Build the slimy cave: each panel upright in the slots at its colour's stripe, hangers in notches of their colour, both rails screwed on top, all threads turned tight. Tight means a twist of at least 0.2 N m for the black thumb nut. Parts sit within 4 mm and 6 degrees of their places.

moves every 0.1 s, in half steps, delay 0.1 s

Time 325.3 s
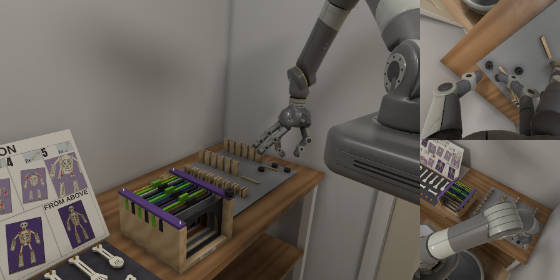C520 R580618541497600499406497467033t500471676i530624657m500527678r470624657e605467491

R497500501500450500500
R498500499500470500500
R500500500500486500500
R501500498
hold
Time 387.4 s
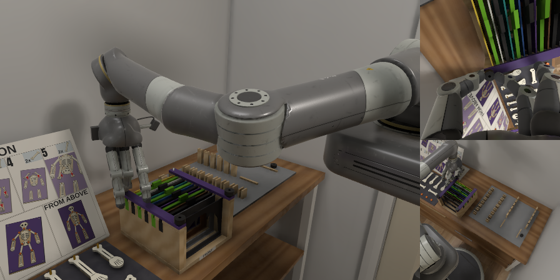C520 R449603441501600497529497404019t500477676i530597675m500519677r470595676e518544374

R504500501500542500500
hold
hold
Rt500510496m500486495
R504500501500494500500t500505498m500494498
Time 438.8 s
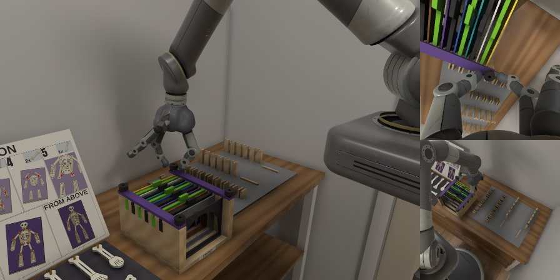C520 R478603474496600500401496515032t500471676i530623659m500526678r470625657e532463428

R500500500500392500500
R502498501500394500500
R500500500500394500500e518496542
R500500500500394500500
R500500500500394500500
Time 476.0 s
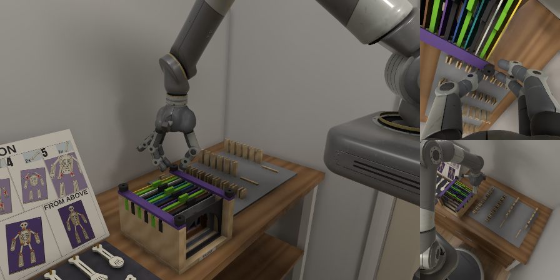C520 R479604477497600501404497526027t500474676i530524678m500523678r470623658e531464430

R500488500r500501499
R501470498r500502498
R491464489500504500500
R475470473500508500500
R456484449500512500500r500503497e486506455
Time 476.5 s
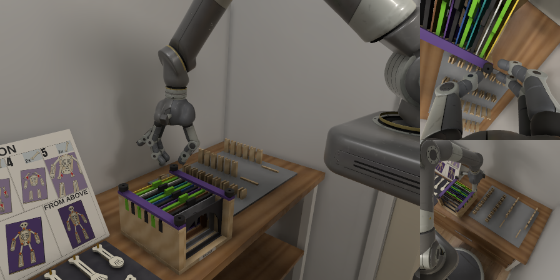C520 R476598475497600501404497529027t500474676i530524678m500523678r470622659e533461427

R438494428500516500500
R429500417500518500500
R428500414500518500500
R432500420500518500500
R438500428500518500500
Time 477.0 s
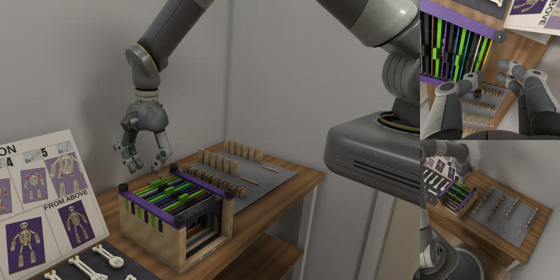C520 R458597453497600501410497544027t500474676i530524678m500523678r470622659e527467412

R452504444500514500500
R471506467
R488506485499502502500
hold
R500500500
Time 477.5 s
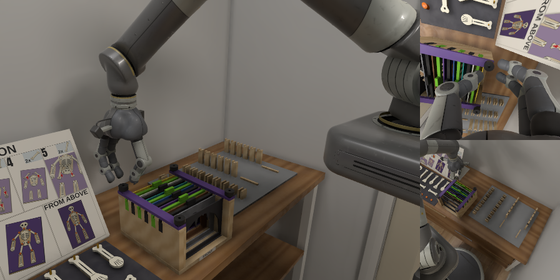C520 R451598445497600502414497551027t500474676i530524678m500523678r470622659e524471407

hold
hold
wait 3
R502510501
R502520501502500501500
R500524500
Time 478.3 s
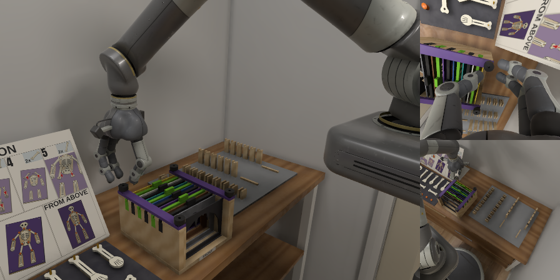C520 R451599445497600502414497550027t500474676i530524678m500523678r470622659e523472407

R500518500e492514493
R502510501
hold
R500500500
hold
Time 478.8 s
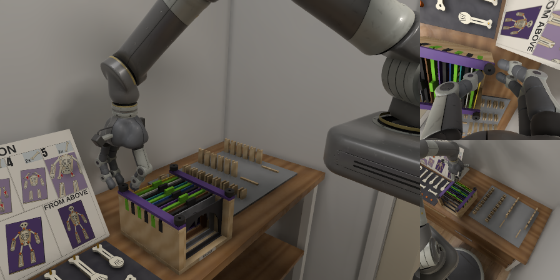C520 R451603445497600502414496550027t500474676i530524678m500523678r470622659e522474406

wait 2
Rt500505500i500495500m500495500r500502498
hold
Rt500505500i500495500m500494500
Rt500505500i500495500m500494500
Rt500505500i500495500m500494500
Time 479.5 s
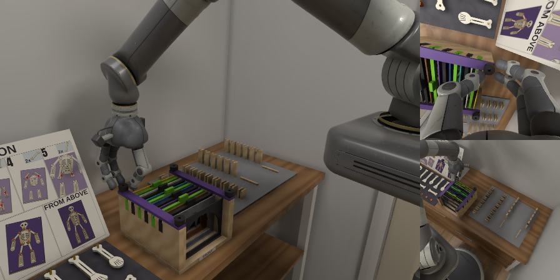C520 R451603445497600502414496550017t500478676i530519678m500518678r470621660e522474406

Rt500500499i500495500m500494500
Rt500499500i500495500m500494500
Ri500495500m500498500
Ri500495500m500500499
Ri500498500
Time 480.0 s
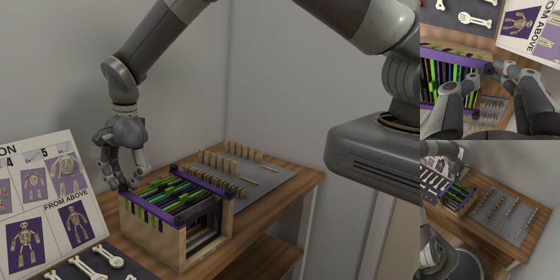C520 R451603445497600502414496550012t500478676i530512679m500513678r470621660e522474406

Rt500511496i500493497m500490496r500502498
Rt500519492i500487494m500484494r500497502
Rt500520491i500486493m500483493r500493505
Rt500518492i500485493m500484493r500492506
Rt500519492i500484493m500483493r500495504
Rt500520490i500482491m500481491r500498501
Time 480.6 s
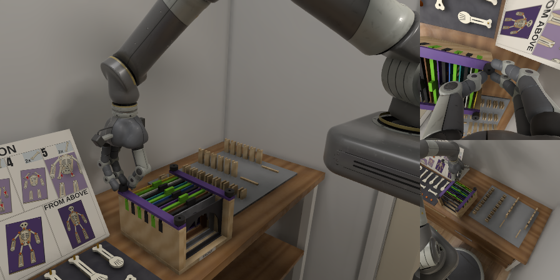C520 R451603445497600502414496550004t500483674i530511677m500510677r470609669e522474406

Rt500522489i500480490m500479490
R501498496500508500500
R501498496500518500500m500480491r500502498
R504500495500532500500
R504500493500548500500
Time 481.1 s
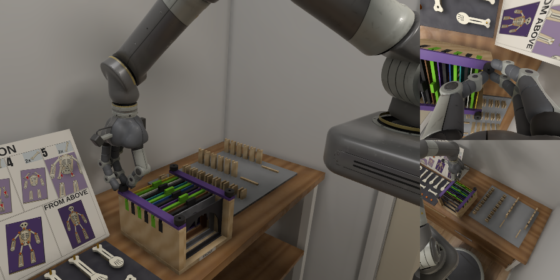C520 R451603445497600503419496558000t500485673i530510677m500509677r470603674e522474404

R505500491497558501500
R505500491499560502500
R503500491500560500500
R502504488500560500500
R501506485500560500500t500516493i500485494m500485493
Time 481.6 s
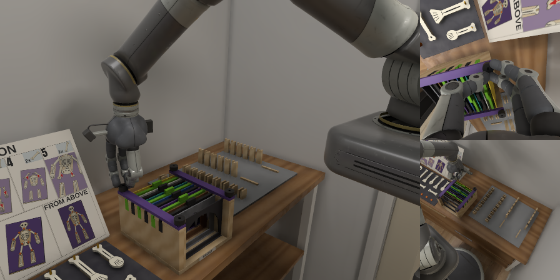C520 R453602444499600504464496593000t500488672i530507675m500505676r470602674e522477397

R499504485500560500500
R497504484498554499500e494524468
R494506487497544501500t500516492i500485493m500484491r500507496
R491506489499530502500
R492506491500514500500t500517491m500483491r500506496
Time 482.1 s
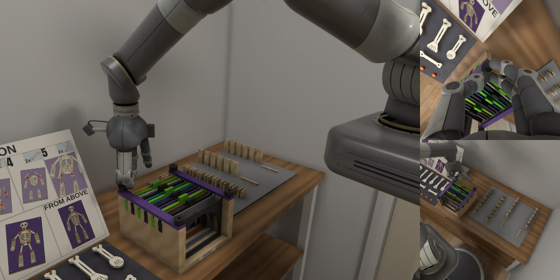C520 R454602442500600504506496600000t500489672i530507676m500506677r470605673e521480390

hold
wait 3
Rt500514493i500487494m500486492r500506496
Rt500503498i500499498m500498497r500510493
Rt500490503i500512502m500512501r500517487
Rt500485504i500517503m500517502r500515489
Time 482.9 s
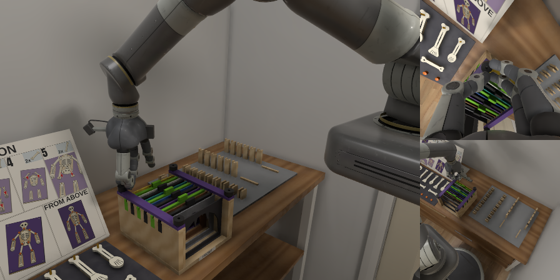C520 R454602442500600505507495600000t500489672i530508675m500508676r470607671e521481390

Rt500482505i500518504
Rt500479506i500512502
Rt500479505i500504500m500503500r500505496
Rt500482504i500500499r500505495
Rt500498500
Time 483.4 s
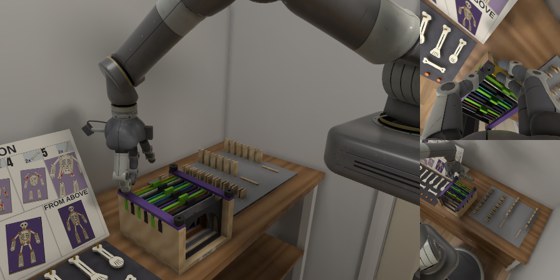C520 R453603441500600504507496600029t500472676i530525678m500523678r470621661e521481390

Rt500503500i500499500r500504496
Rt500507499
hold
Rt500504499
Rt500504499
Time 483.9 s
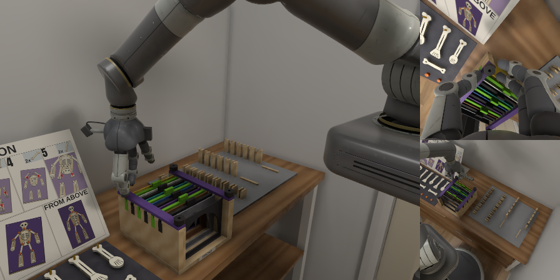C520 R453603441500600504508496600029t500471677i530524678m500523678r470621660e521481390

R501496503
R504482501500502500500t500505499r500505496
R506468496500504500500t500503499
R520470479500514500500t500501500
R536482462500526500500t500499500r500501499
R556492441500538500500
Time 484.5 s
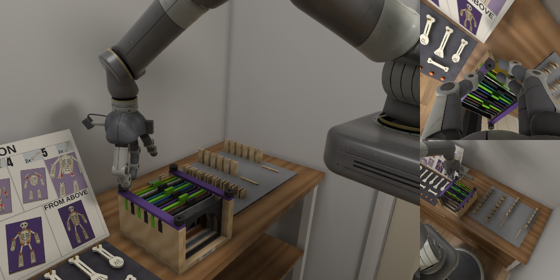C520 R456598439500600504516496599025t500475676i530524678m500523678r470625657e525476385

R571496427500548500500
R576498420498554499500
R576500420499554497500e552488421
R575502422499554497500
R574502424501552498500
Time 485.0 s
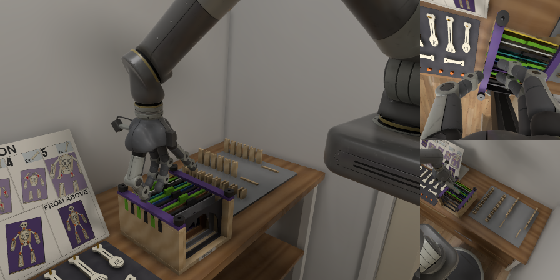C520 R475597418502600503559497581026t500474676i530524678m500523678r470625657e539470365

R567500434501544498500
R554500446499536497500
R533504465499524497500
R517508482500512500500
R506506494500506500500
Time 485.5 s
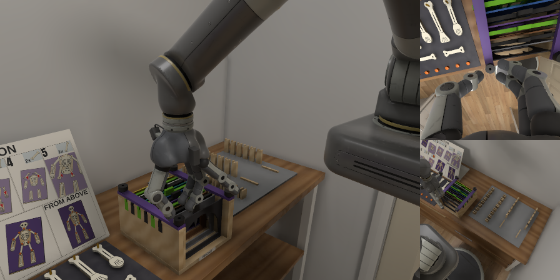C520 R489597404503600502583497556026t500474676i530524678m500523678r470625657e550469354

R503502499
hold
hold
hold
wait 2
R502512501
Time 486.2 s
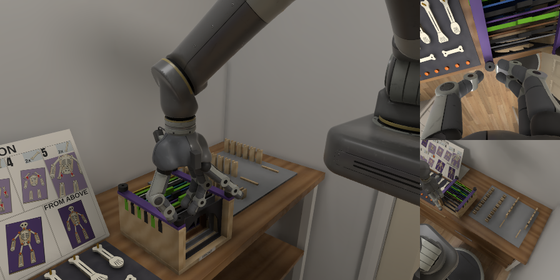C520 R490598403503600502583497555026t500474676i530524678m500523678r470625657e550469354

R502526501500498500500
R502530501
R501524503
R502514501
hold
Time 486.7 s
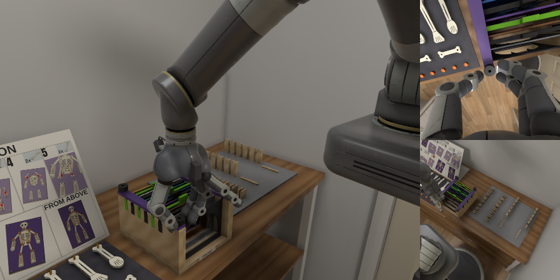C520 R490604404503600502583497556026t500474676i530524678m500523678r470625657e547472353

hold
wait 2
Rt500505500i500495500m500495500
hold
Rt500505500i500495500m500495500
Rt500505500i500495500m500494500
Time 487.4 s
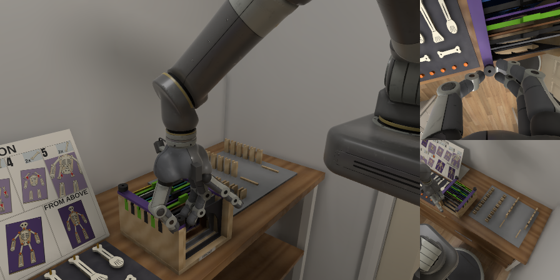C520 R490604404503600502583497556017t500478676i530519678m500519678r470625657e547472353

Rt500505500i500495500m500495500
Rt500499500i500495500m500494500
Rt500499500i500495500m500494500
Ri500495500m500499500
Ri500494500
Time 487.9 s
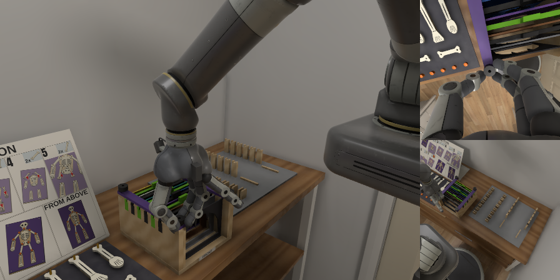C520 R490604404503600502583497556012t500478676i530513678m500514679r470625657e547472353

Rt500506498i500497499m500495498
Rt500515494i500490495m500486494r500496504
Rt500521491i500486493m500482492r500493506
Rm500483493r500493506
Rr500492506
Rt500517493i500487494r500492506
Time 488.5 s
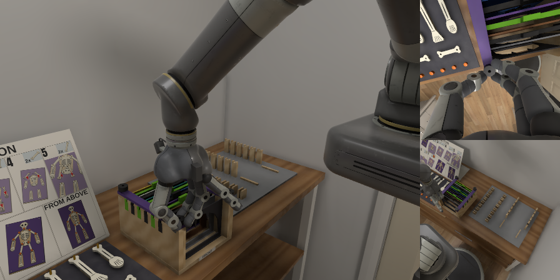C520 R490604403503600502583496556007t500482675i530511678m500512678r470619662e547472353

Rr500492506
Rt500520491i500485493m500482492r500492505
R497498501500506500500t500523489i500482491m500479490r500492505
R496498499500518500500t500524488i500481491m500478490r500492505e499512489
R496498499500532500500t500524488r500492505
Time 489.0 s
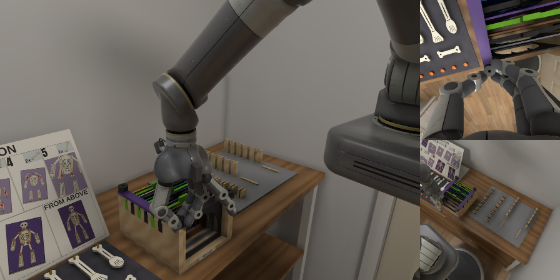C520 R490604403503600502585496553006t500482675i530510677m500511678r470607670e547474352

R496498499500546500500
R494498498500554500500r500496502
R494498500500556500500
R494498500500558500500
R496498501500558500500r500499500e501530479
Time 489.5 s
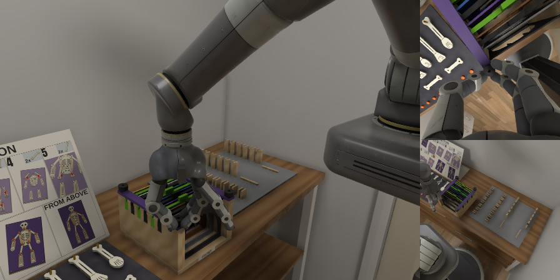C520 R488604403504600500600496505006t500482675i530510677m500511678r470599675e547480348

R496498501500552500500
R497498501500542500500r500498501
R499498502500530500500m500481491r500497501
Ri500479490m500487494
hold
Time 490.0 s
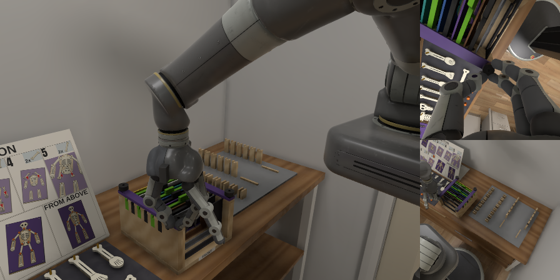C520 R487604402504600499596495472000t500484674i530511677m500505676r470596676e546485345

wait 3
Rt500512495i500489495m500494497
Rt500499500i500499500m500499500
Rt500498500i500501500m500501500
R501498504t500498500i500503500m500502500
Rt500497500i500504500m500504500
Rt500492500i500510500m500513500r500508496
Rt500490501i500511500m500517501r500518490
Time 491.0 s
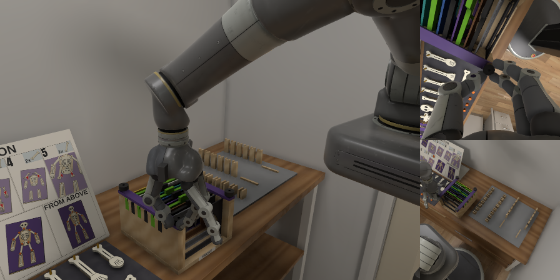C520 R487604403504600499596496472007t500480675i530515678m500509677r470595676e546485345

Rt500493501i500508500m500518501r500520488
Rt500499500m500508501r500518488
Rm500501500r500513490
Rt500502500r500509493
Rm500498500r500506495
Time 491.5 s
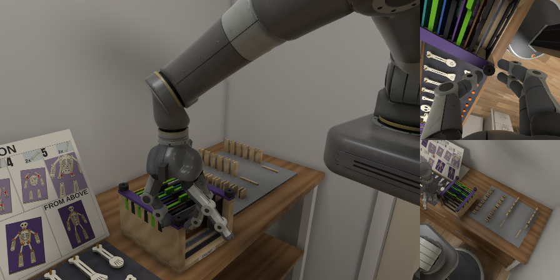C520 R487604403504600499596496473029t500473675i530524678m500525678r470620661e546485345

hold
hold
Rr500501499
R501498503501494503500
R503498505501484503500
R505498504500470500500
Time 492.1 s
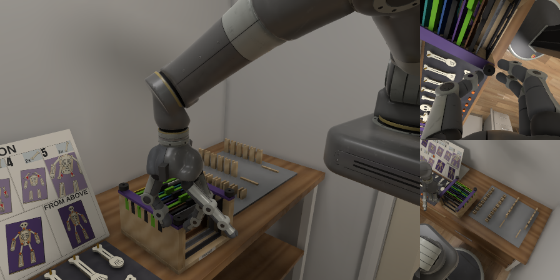C520 R487604403503600499597497476026t500474676i530524678m500524678r470624657e547484345

R506500502500456500500
R506500500500440500500
R510500501500426500500
R509500503500430500500
R506498502500446500500e504478514
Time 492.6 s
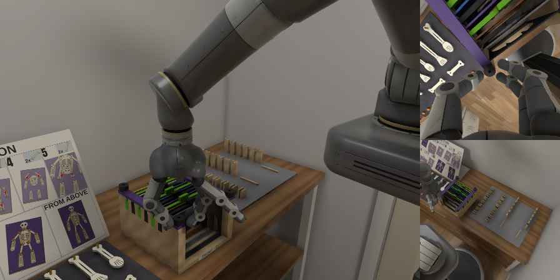C520 R489604404503600501594497534026t500474676i530524678m500524678r470624657e547476351

R504498501500468500500
R502500501500488500500
hold
hold
hold
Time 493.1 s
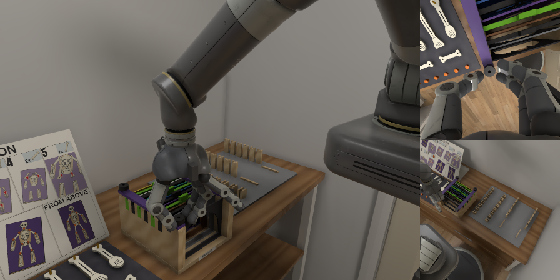C520 R490604404503600502588497548026t500474676i530524678m500524678r470624657e547474352

hold
Rt500504500i500495500m500496500
hold
Rt500504500m500496500
R499500502t500504500i500495500m500496500
Rt500504500i500495500m500496500
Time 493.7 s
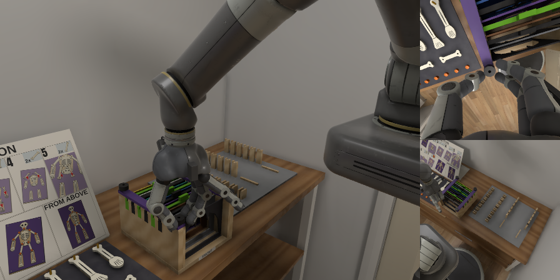C520 R490604404503600502588497547018t500478676i530519678m500519678r470624657e547474352

Rt500504500i500495500m500496500
Rt500499500i500495500m500496500
Ri500495500m500501500
Ri500495500m500501500
Ri500495500
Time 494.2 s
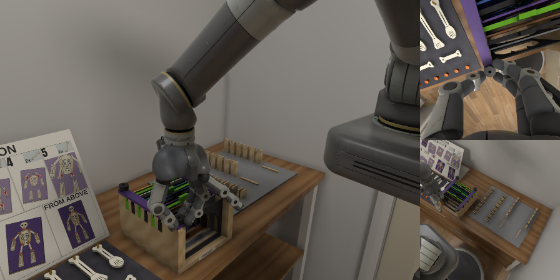C520 R490604404503600502588497547017t500478676i530511679m500518678r470624657e547474352

Rt500505499i500497499m500497499
Rt500514494i500490495m500489496r500494505
Rt500520492i500486493m500484494r500493506
Rt500516494i500488495m500489496r500493506
Rt500517493i500487494m500488495r500492506
Rt500519492i500485493m500486495r500492506
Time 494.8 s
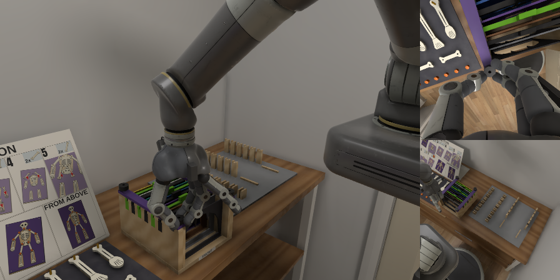C520 R489604404503600502588497547010t500482675i530510678m500514677r470617663e547475352

Rt500521490i500482491m500484493r500492506
Rt500524488i500480490m500482492r500492505
Rr500492505
Rr500492505
Rt500523489r500492505
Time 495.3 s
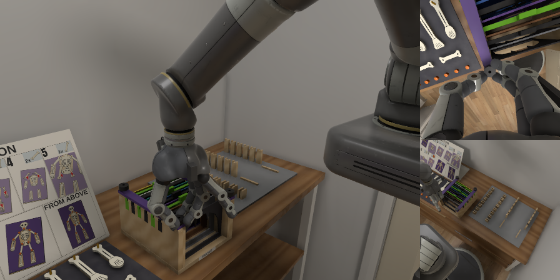C520 R489604404503600502588497547008t500482675i530510677m500514677r470605671e547475352

Rr500493504
hold
hold
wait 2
R500498500500510500500
R498498499500524500500
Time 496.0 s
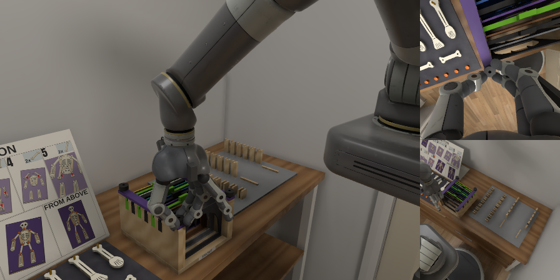C520 R489604404503600502590497544008t500482675i530510677m500514677r470598675e547475352

R496498499500540500500
R494498500500554500500
R494498500499562502500
R493498502499562502500
R495498503500550500500
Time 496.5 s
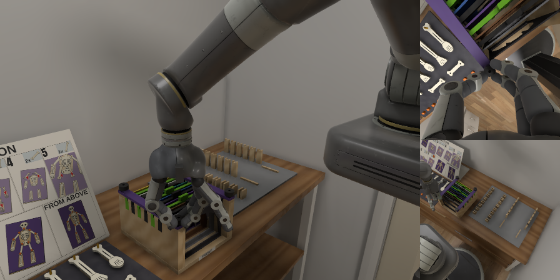C520 R488604403503600500600497503006t500483674i530508677m500512676r470598675e547481347

R495498503500538500500
R497498501500524500500
hold
hold
hold
